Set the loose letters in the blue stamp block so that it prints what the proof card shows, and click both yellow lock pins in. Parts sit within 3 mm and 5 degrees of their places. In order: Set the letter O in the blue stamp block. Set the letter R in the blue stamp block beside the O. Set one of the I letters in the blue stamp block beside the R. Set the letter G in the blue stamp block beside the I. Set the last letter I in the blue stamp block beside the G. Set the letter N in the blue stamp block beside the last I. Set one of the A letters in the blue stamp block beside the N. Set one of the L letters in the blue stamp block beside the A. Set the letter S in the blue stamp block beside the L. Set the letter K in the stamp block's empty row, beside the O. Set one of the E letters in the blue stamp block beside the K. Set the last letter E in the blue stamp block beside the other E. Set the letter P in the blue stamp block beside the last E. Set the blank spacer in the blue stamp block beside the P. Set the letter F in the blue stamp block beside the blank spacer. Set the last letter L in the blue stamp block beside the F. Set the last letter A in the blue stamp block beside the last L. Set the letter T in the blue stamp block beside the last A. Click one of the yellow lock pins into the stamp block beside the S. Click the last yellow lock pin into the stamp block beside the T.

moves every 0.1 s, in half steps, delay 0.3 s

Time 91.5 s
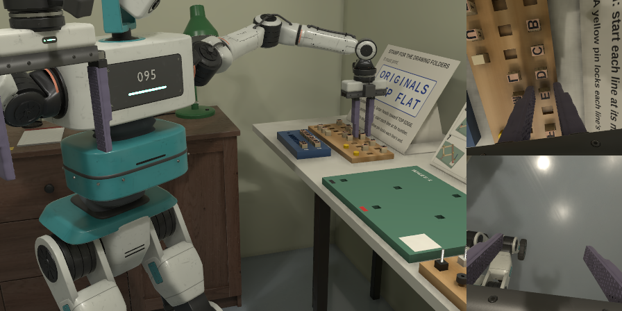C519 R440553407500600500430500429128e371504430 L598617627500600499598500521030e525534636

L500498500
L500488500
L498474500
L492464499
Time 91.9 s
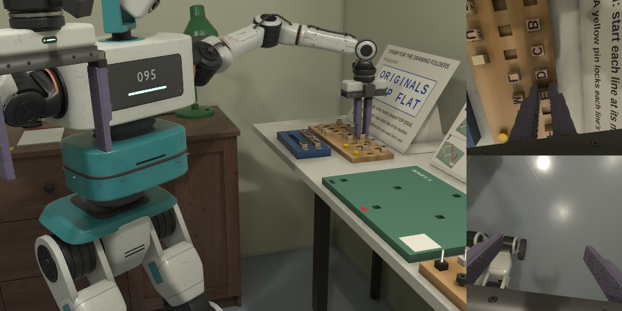C519 R440553407500600500430500429128e371504430 L598616627500600499598500521016e525534636

L482460495
L453466485
L424474477
L408488474
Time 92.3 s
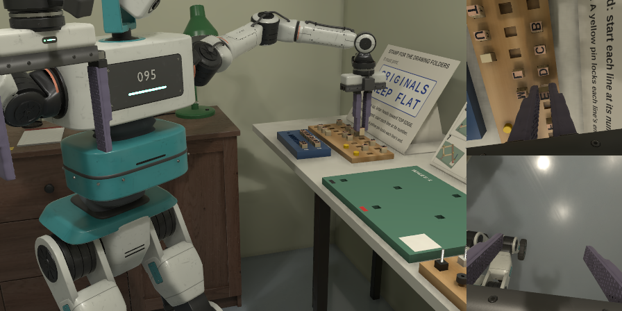C519 R440553407500600500430500429128e371504430 L597611627500600500598500521016e523533637

L402496472
L400502471498502502500
L400502471
L400500471
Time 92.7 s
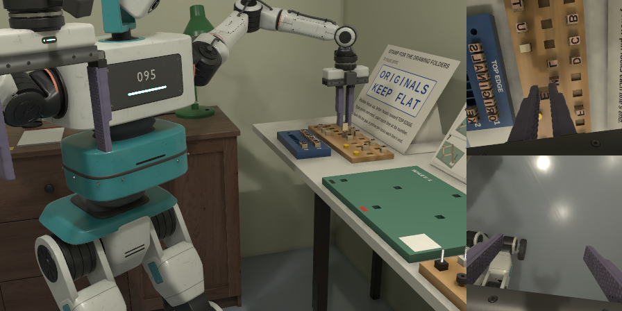C519 R440553407500600500430500429128e371504430 L577606621501600500598499521016e507521643

L404500472500502502500
L420502475
L441504482
L467512490
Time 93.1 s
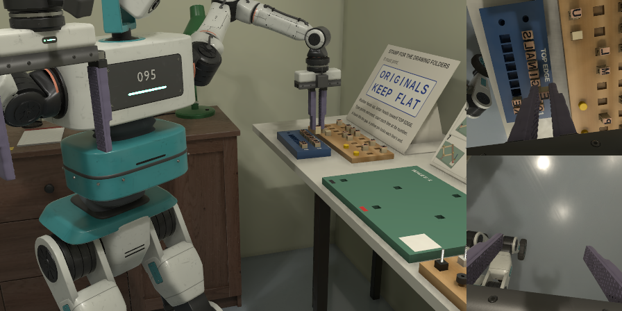C519 R440553407500600500430500429128e371504430 L558606615501600500598499520016e495515644

L490516497
L500512500
hold
hold
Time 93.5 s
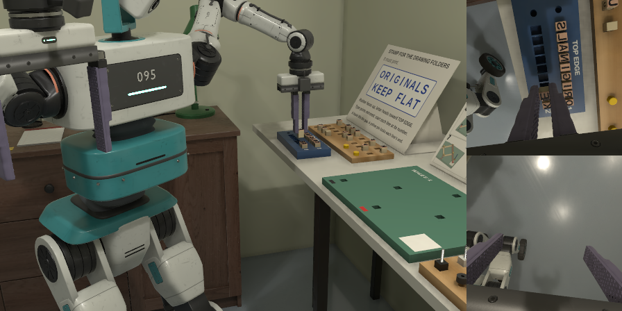C519 R440553407500600500430500429128e371504430 L548608612501600500598499519016e485512644

hold
L500510498
L500520498
L502524498500502502500
L502520500
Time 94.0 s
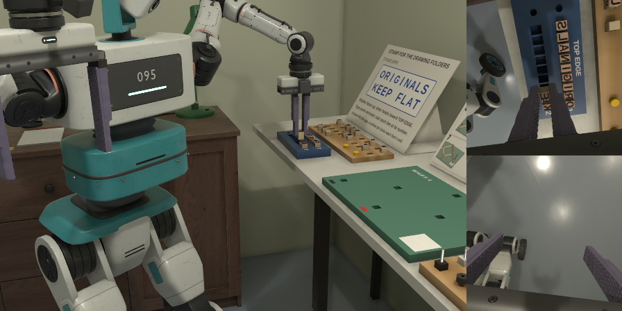C519 R440553407500600500430500429128e371504430 L548609612500600500598500519016e487513644

L500520500500500500500
L498518500
L500510500
hold
